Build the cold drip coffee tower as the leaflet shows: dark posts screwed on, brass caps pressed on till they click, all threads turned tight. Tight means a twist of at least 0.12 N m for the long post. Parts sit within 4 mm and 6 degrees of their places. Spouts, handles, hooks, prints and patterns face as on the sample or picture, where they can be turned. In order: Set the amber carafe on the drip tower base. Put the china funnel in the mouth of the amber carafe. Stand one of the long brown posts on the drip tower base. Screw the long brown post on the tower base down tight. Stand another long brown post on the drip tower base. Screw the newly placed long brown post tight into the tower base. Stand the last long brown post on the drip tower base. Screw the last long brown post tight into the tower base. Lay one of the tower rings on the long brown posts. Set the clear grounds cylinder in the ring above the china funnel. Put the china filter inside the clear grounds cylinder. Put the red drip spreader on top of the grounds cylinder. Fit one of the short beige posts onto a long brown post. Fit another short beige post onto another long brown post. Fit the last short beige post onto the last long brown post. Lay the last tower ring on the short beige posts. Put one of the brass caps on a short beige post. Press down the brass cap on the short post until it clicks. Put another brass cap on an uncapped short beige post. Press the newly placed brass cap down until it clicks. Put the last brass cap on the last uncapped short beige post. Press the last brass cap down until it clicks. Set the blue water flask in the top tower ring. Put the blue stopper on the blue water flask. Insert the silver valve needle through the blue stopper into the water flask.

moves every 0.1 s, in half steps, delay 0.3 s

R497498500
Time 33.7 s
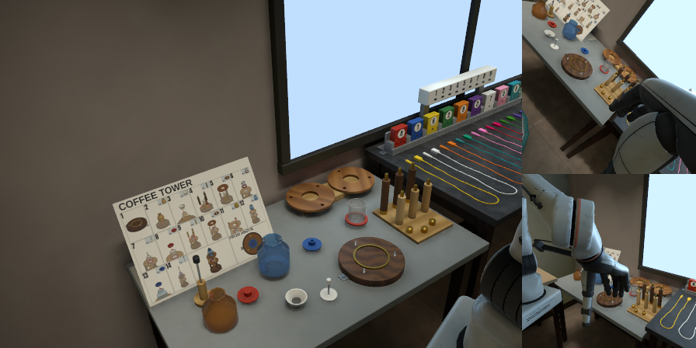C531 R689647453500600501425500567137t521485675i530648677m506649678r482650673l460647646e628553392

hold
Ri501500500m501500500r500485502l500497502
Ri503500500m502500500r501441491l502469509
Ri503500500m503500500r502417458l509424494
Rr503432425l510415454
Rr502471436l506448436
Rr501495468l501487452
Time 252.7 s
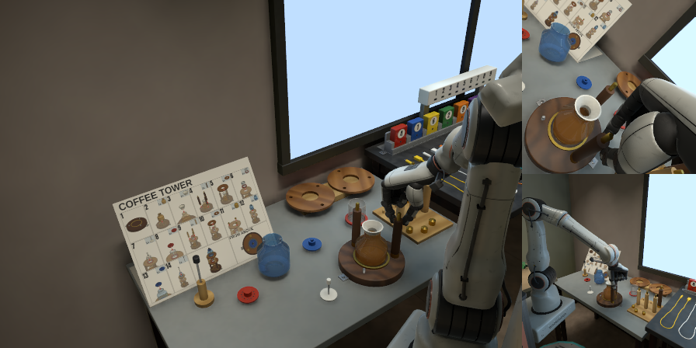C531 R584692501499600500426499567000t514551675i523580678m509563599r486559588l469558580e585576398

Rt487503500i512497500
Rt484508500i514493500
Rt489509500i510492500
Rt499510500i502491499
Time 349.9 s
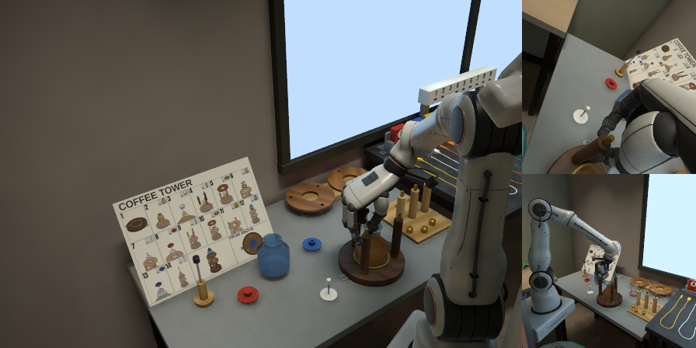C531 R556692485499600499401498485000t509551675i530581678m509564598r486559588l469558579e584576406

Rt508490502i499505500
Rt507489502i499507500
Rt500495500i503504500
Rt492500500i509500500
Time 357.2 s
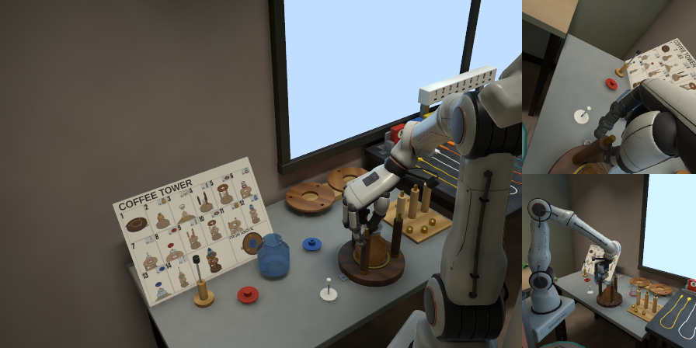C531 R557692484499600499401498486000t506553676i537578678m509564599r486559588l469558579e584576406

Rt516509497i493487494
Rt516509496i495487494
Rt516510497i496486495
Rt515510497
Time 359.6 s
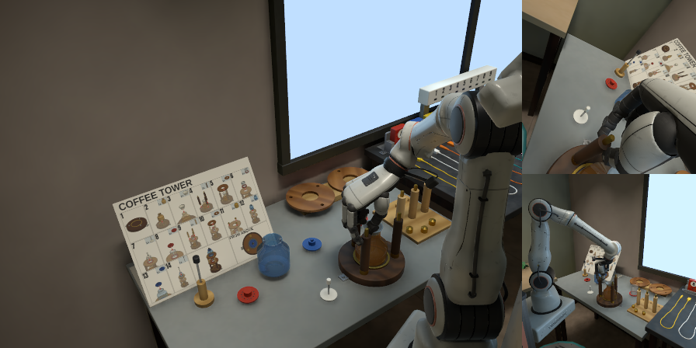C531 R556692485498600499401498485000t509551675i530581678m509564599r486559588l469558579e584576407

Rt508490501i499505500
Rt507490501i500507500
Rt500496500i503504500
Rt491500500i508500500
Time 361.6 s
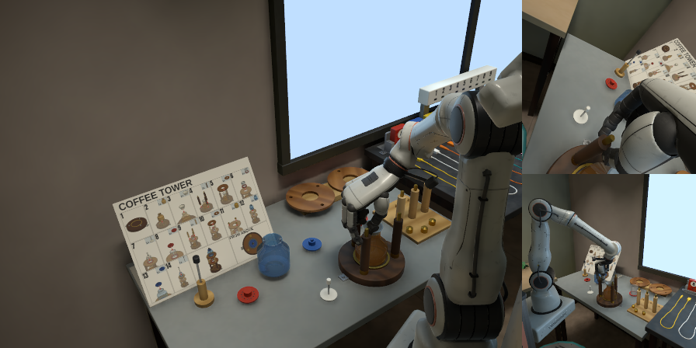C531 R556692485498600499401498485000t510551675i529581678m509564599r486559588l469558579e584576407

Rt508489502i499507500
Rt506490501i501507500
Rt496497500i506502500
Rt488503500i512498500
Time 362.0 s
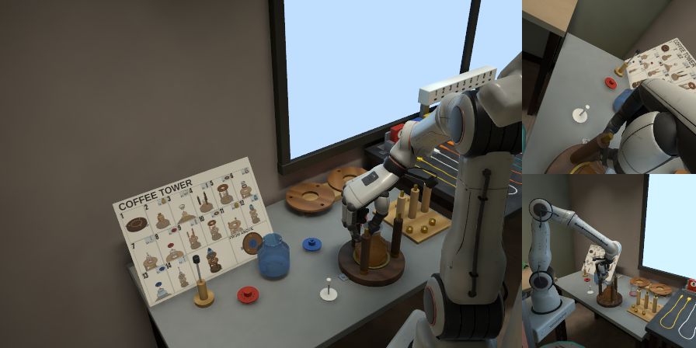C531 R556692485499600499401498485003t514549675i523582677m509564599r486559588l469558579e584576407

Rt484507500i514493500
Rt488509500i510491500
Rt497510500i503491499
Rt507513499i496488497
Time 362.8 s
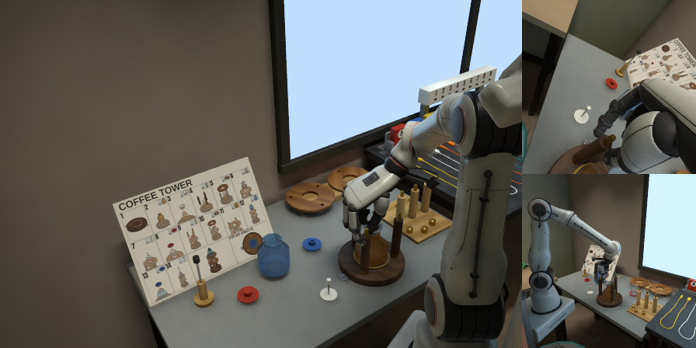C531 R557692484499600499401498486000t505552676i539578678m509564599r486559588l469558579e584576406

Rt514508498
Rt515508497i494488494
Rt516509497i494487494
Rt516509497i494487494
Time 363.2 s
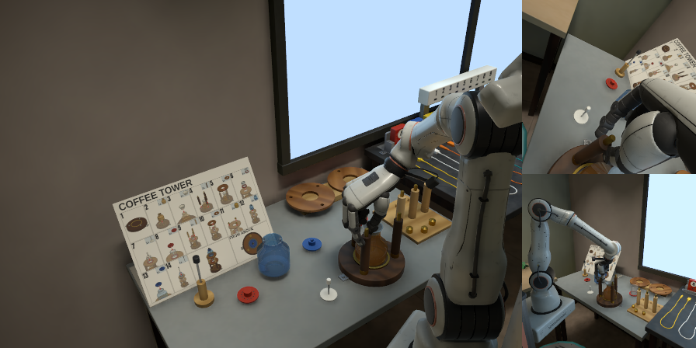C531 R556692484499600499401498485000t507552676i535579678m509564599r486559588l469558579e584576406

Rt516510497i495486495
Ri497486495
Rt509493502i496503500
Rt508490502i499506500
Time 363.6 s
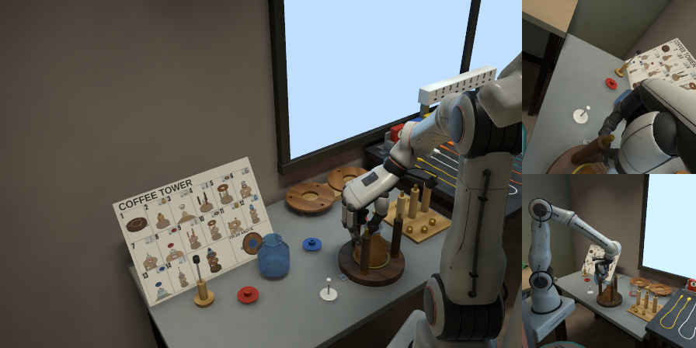C531 R556692485498600499401498485000t511551675i528581678m509564599r486559588l469558579e584576407

Rt507490501i500507500
Rt499496500i504503500
Rt490501500i509500500
Rt485506500i514495500
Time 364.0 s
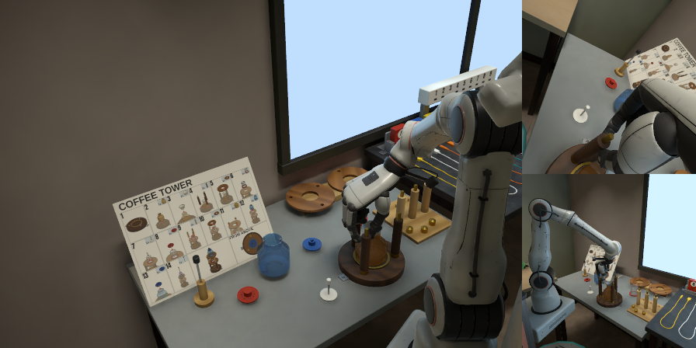C531 R557692485499600499401498485009t518544677i522584678m509564599r486559588l469558579e585576407

Rt486509500i513492500
Rt494509500i507491500
Rt504511499i498489498
Rt511514498i493486495
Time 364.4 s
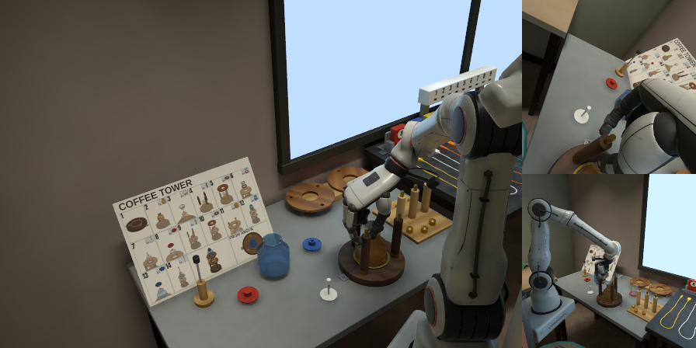C531 R557692484499600499401499486012t510542677i533586678m509564599r486559588l469558579e585576406

Rt512513498i492484495
Rt512507500i493488496
Rt513507499
Rt514507498i493488494
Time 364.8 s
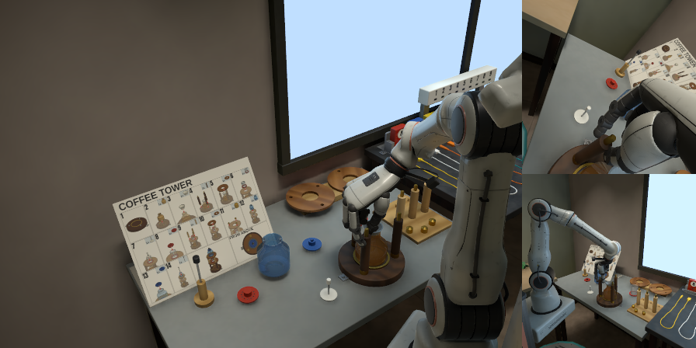C531 R557692484499600499401499486000t506553676i538578678m509564599r486559588l469558579e584576406

Rt514508497i493488494
Rt515509497i493488494
Rt516509497i495487494
Rt516510497i496487494
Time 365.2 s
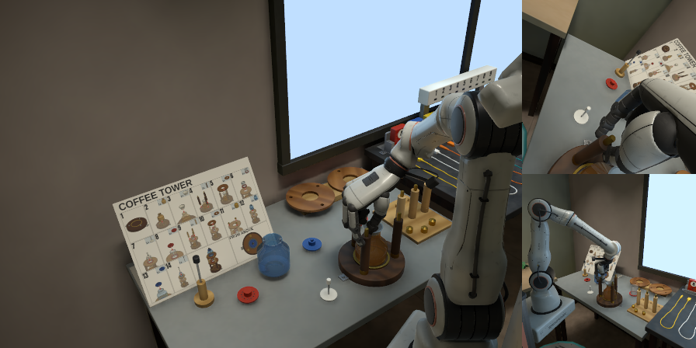C531 R556692484499600499401498485000t508552676i535579679m509564599r486559588l469558579e584576406

Rt515510497i497486495
Ri499487495
Rt508491501i498505500
Rt508488502i500508501
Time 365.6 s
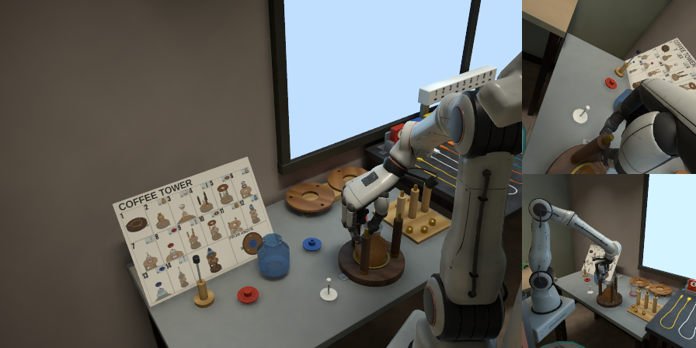C531 R556692485498600499401498485000t511551675i526581678m509564599r486559588l469558579e584576407

Rt505490501i502506500
Rt494498500i507502500
Rt486504500i512496500
Rt485508500i514493500
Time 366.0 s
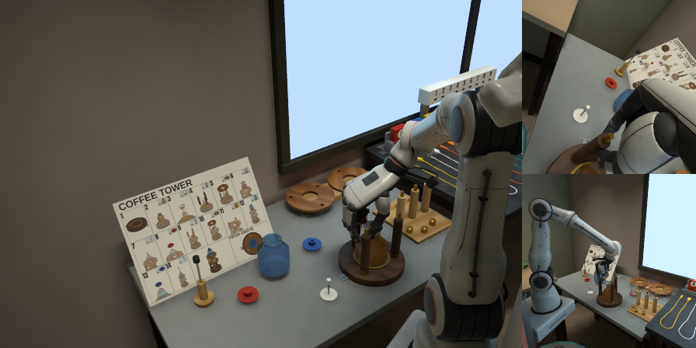C531 R557692485499600499401498485011t519543676i522585678m509564599r486559588l469558579e585576407

Rt490509500i509492500
Rt500510500i502491499
Rt509513499i495487497
Rt512514498i492484495
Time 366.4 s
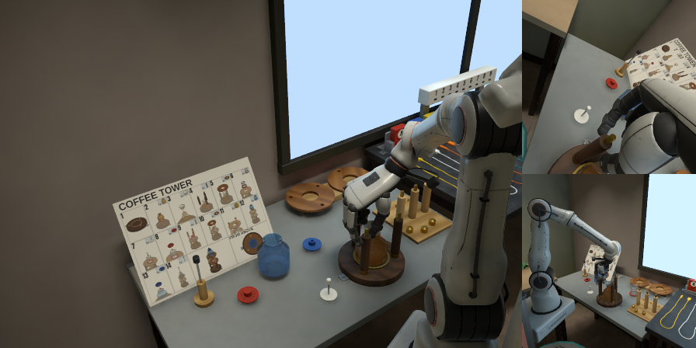C531 R557692484499600499401499486009t507543676i536584678m509564599r486559588l469558579e585576406

Rt512508500i493488496
Rt513507499
Ri494488495
Rt513507497i493488494
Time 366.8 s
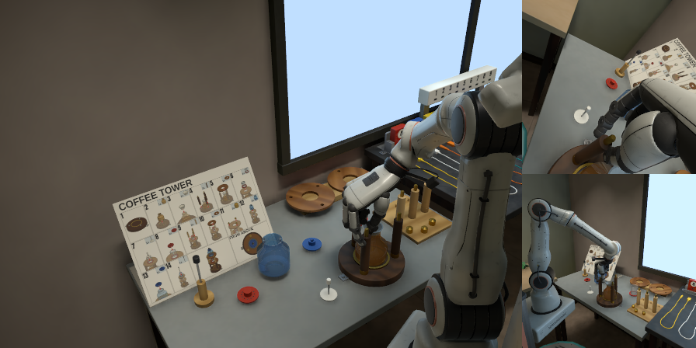C531 R557692484499600499401498486000t506553676i538578678m509564599r486559588l469558579e584576406

Rt514508497i493488494
Rt516509497i494487494
Rt516510497i495487494
Rt516510497i496486495
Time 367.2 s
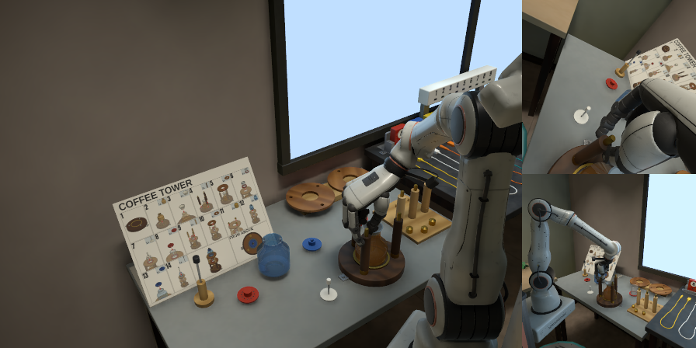C531 R556692484499600499401498485000t508552676i533580679m509564599r486559588l469558579e584576406

Ri498487495
Rt509493501i498503500
Rt507489501i499507500
Rt506490501i500507500
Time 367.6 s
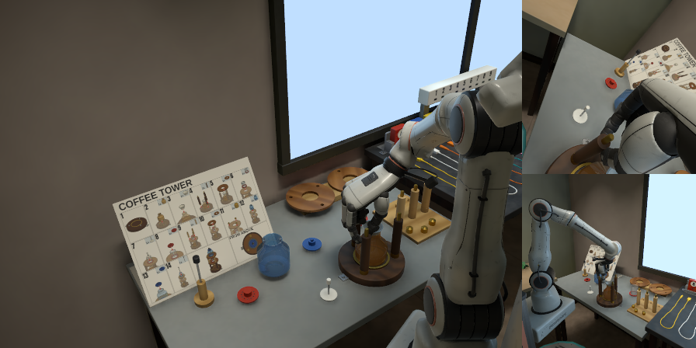C531 R556692485498600499401498485001t512550675i524581677m509564599r486559588l469558579e584576407

Rt497497500i505503500
Rt489502500i511498500
Rt485507500i515494500
Rt487509500i512492500
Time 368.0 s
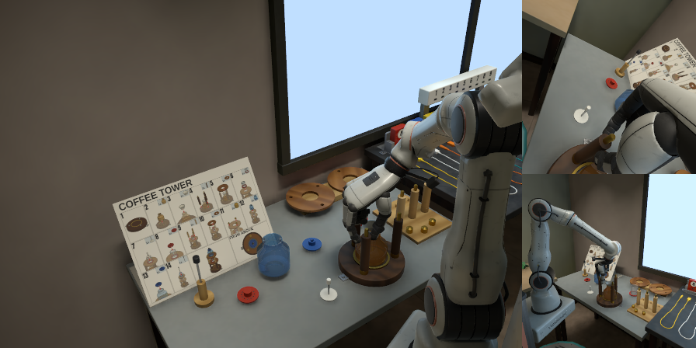C531 R557692484499600499401498485014t520540676i523587677m509564599r486559588l469558579e585576406

Rt496509500i505491499
Rt505512500i496488498
Rt511514499i492485496
Rt513508499i493488496
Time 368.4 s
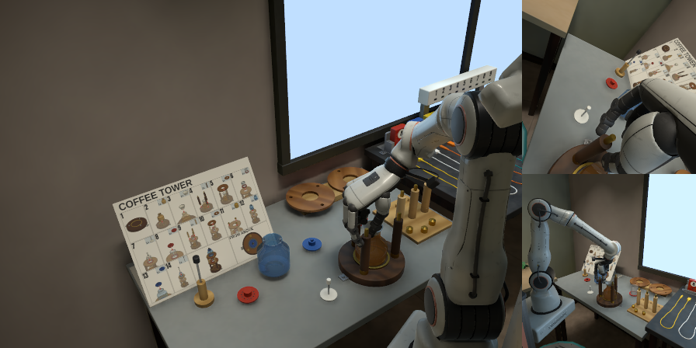C531 R557692484499600499401499486006t504546676i539582678m509564599r486559588l469558579e585576406

Rt513507499
Rt513507499i494489495
Rt514507498i493488494
Rt515508497i493488494
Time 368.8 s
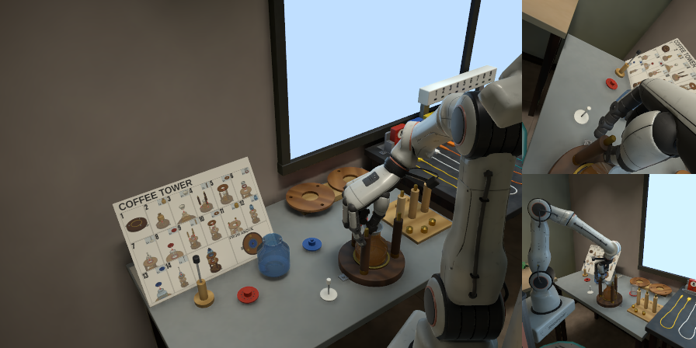C531 R557692484499600499401498486000t506553677i537578678m509564599r486559588l469558579e584576406

Rt516508497i494487494
Rt516509497i495487494
Rt516510497i495487495
Rt516510497
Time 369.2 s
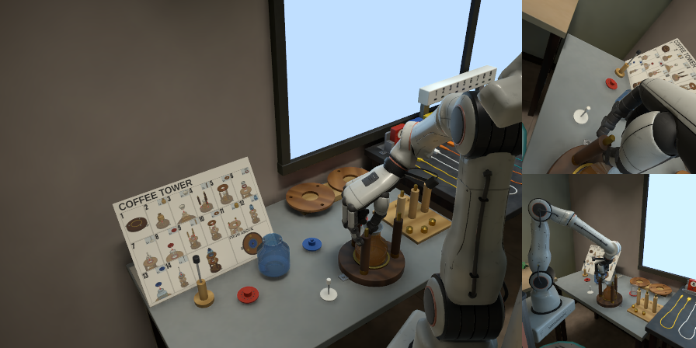C531 R556692485498600499401498485000t508551676i532580678m509564599r486559588l469558579e584576407

Rt510493501i497503500
Rt509490502i499505500
Rt507490501i499507500
Rt500496500i502504500
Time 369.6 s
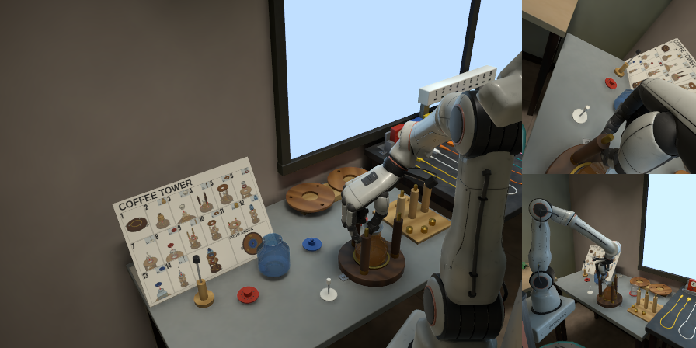C531 R556692485498600499401498485000t512551675i524581677m509564599r486559588l469558579e584576407

Rt491500500i508500500
R500500500t485505500i513495500
Rt485509500i514492500
Rt492509500i508492500
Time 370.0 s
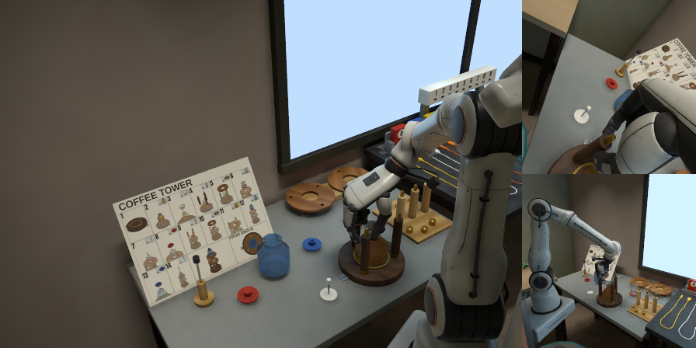C531 R557692484499600499401498485015t520540676i523587677m509564599r486559588l469558579e585576406

Rt502510500i500490499
Rt510513499i494486496
Rt512514498i492484494
Rt512507499i493488495
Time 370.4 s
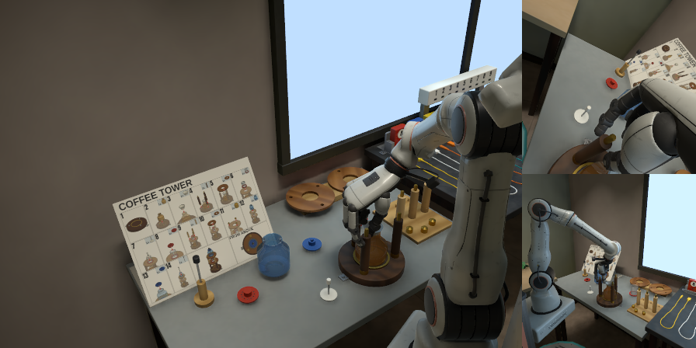C531 R557692484499600499401499486003t503547676i540580678m509564599r486559588l469558579e585576406

Rt513507499
Ri494488495
Rt514508498i493488495
Rt515509497i493488494
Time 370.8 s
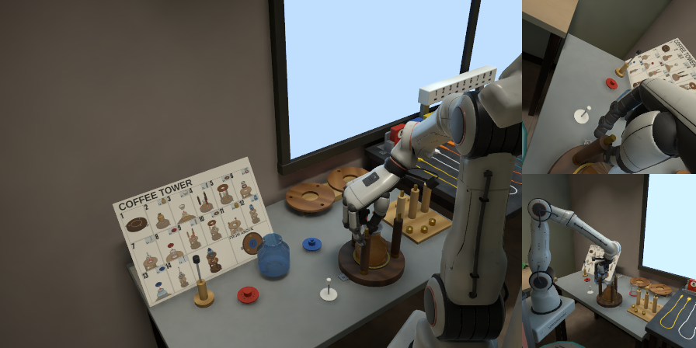C531 R557692484499600499401498486000t506553676i537578678m509564599r486559588l469558579e584576406

Rt516509497i493487494
Rt516510497i495486494
Rt516510497i496486495
hold
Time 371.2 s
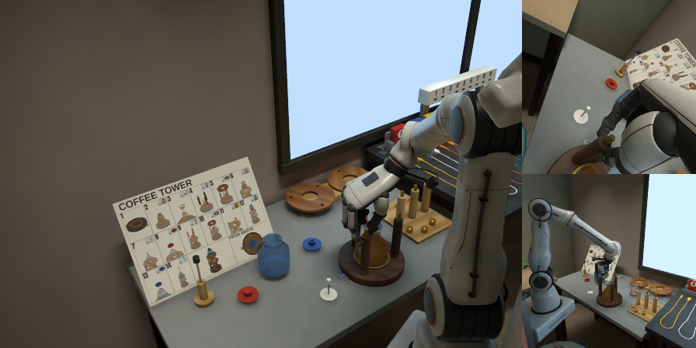C531 R556692485498600499401498485000t509551676i531581678m509564599r486559588l469558579e584576407

Rt508492501i498504500
Rt508489501i500507500
Rt505490501i501507500
Rt496497500i506503500
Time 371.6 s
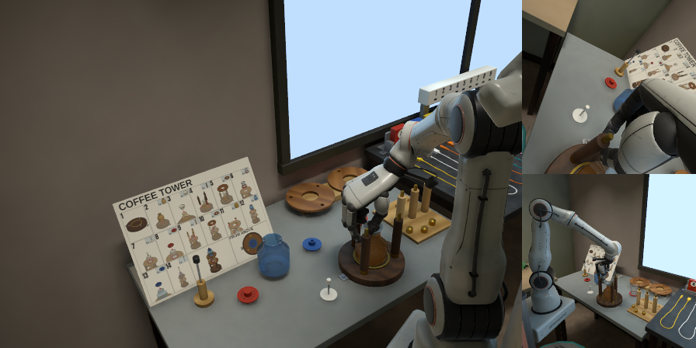C531 R556692485498600499401498485000t513551675i523581678m509564599r486559588l469558579e584576407

Rt488503500i512498500
Rt485507500i515493500
Rt489509500i511491500
Rt497510500i502491499
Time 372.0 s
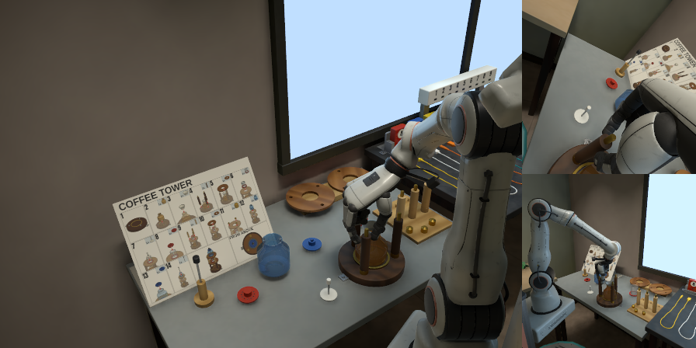C531 R557692484499600499401499485015t518540676i525588678m509564599r486559588l469558579e585576406

Rt507512499i495488497
Rt512514498i492485495
Rt513508500i494488496
Ri494488496
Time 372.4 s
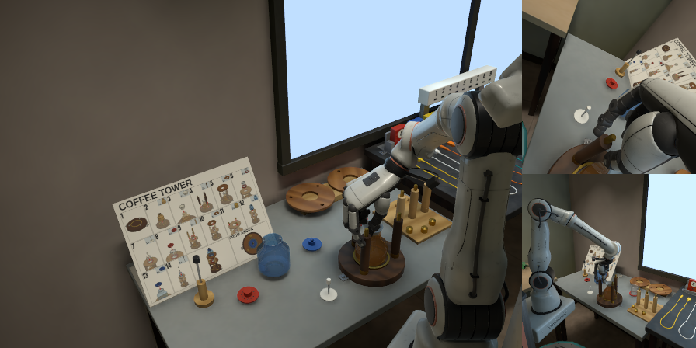C531 R557692484499600499401499486001t504549676i540579678m509564599r486559588l469558579e585576406

Rt513507499i494488495
Rt513507498i493488495
Rt514508497i493488494
Rt515508497i493487494
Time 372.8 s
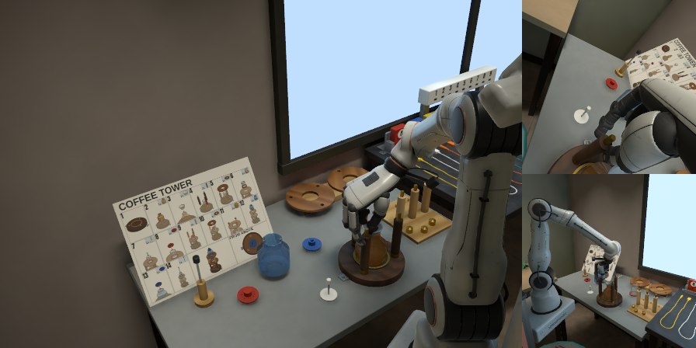C531 R557692484499600499401498486000t508553677i537579678m509564599r486559588l469558579e584576406

Rt515509497i494487494
Rt516510497
Ri498487495
Rt509493501i498503500
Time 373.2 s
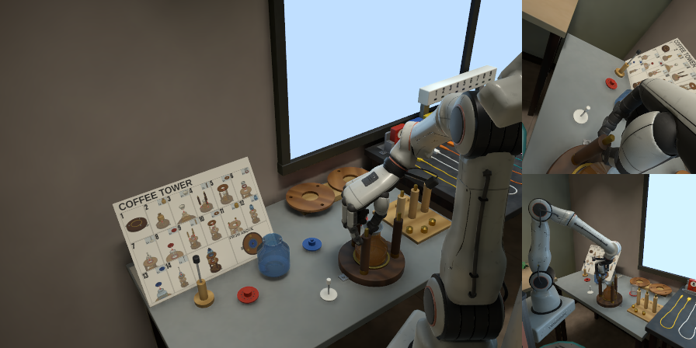C531 R556692485498600499401498485000t510551676i529581678m509564599r486559588l469558579e584576407

Rt508489501i499506500
Rt507490501i500507500
Rt499496500i504503500
Rt490501500i510500500
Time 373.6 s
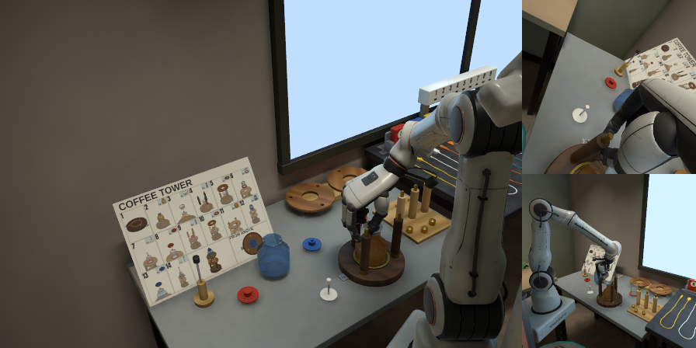C531 R556692485499600499401498485002t514549675i523581677m509564599r486559588l469558579e584576407

Rt485506500i514495500
Rt486509500i513492500
Rt493509500i506491500
Rt503511499i498489498
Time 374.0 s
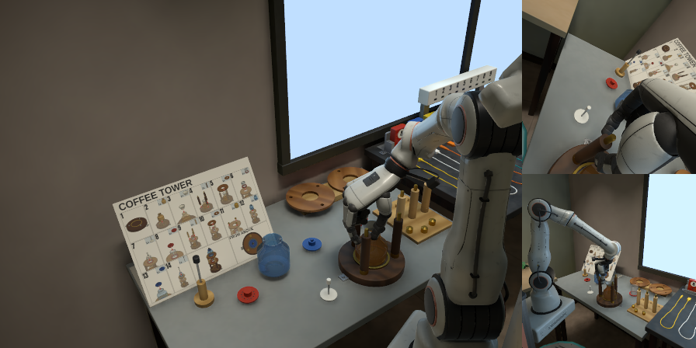C531 R557692484499600499401499486014t516540676i528587677m509564599r486559588l469558579e585576406

Rt511514499i493486496
Rt512513498i492484495
Rt513507500i494488496
Rt513507499i493488495
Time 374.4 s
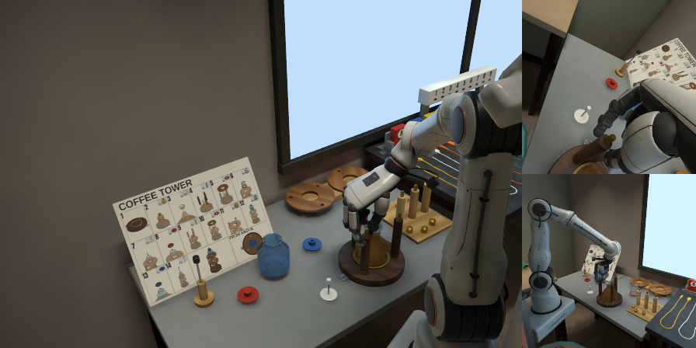C531 R557692484499600499401498486000t504551676i539578678m509564599r486559588l469558579e585576406

Rt514507498
Rt515508497i493488494
Rt515509497i493488494
Rt516510497i493487494
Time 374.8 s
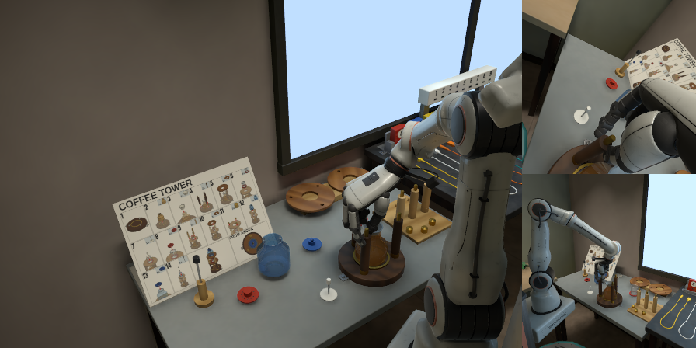C531 R557692484499600499401498485000t507552677i536578679m509564599r486559588l469558579e584576406

Rt516510497i495486494
Ri497486495
Rt515510497
Rt509491501i499505500
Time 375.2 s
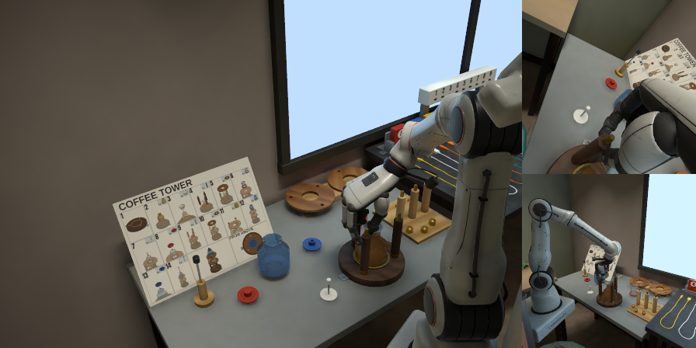C531 R556692485498600499401498485000t510551675i528581678m509564599r486559588l469558579e584576407

Rt508488501i500508500
Rt504490501i501507500
Rt494498500i507502500
Rt487504500i513496500
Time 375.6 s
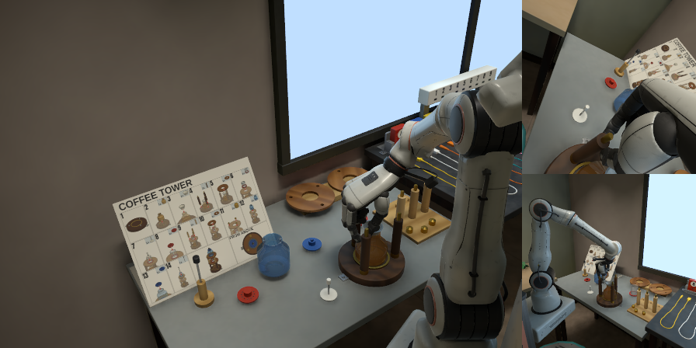C531 R556692485499600499401498485003t515549675i523581677m509564599r486559588l469558579e584576407

Rt485508500i515492500
Rt490509500i509491500
Rt499510500i501491499
Rt508513500i494487497
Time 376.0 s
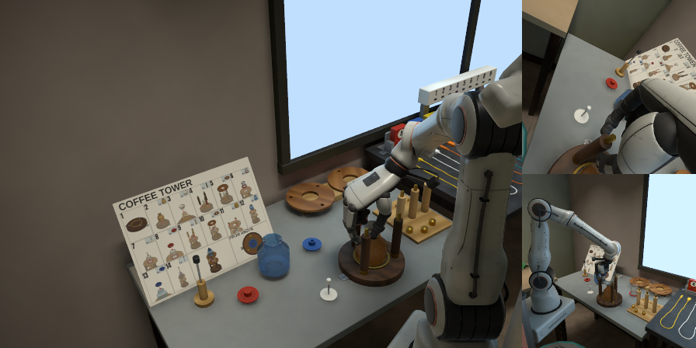C531 R557692484499600499401499486013t513541676i531587678m509564599r486559588l469558579e585576406

R500500500t512514499i492484495
Rt513507500i494488496
Rt513507499i494489495
Rt513507498i494489495
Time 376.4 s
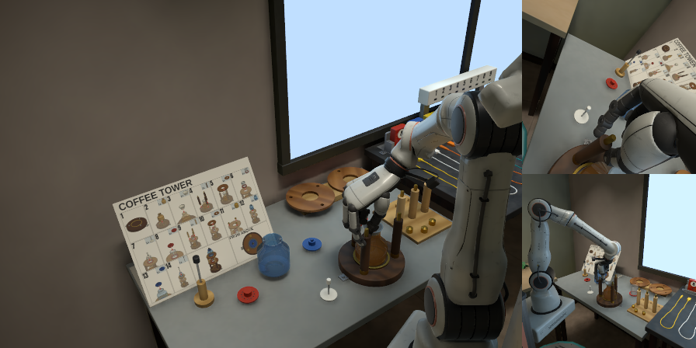C531 R557692484499600499401498486000t506552676i538578678m509564599r486559588l469558579e584576406

Rt514507497i493488494
Rt515508497i493488494
Ri493487494
Rt516510497i495487494
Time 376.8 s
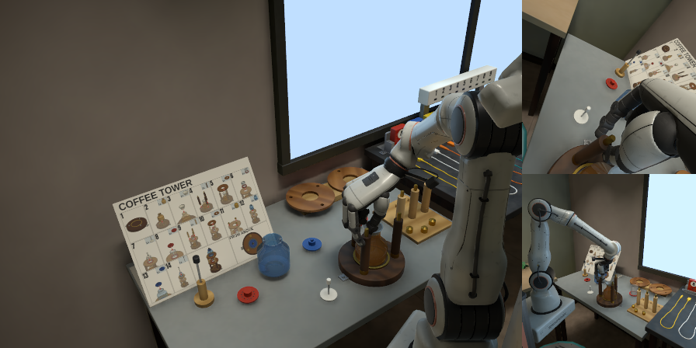C531 R556692484499600499401498485000t508552676i535579678m509564599r486559588l469558579e584576406

Rt516510497i496487495
hold
Rt509492502i497504501
Rt508488502i499507501
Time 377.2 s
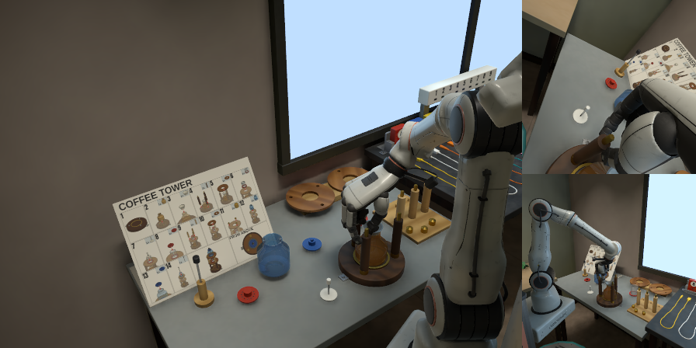C531 R556692485498600499401498485000t511551675i527581678m509564599r486559588l469558579e584576407

Ri500507500
Rt498496500i505503500
Rt489502500i511499500
Rt484506500i514494500
